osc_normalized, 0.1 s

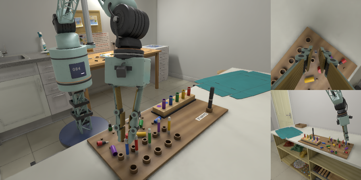R 1048 -210 111, 13 -22 -97, -86 -50 0, 20. Base. Camera 1399 -447 440, -72 58 -39, 64 76 -5

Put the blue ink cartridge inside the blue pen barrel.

[0.000, 0.001, -0.007, 0.000, 0.000, 0.000, 0.77, 0.000, 0.000, 0.000]
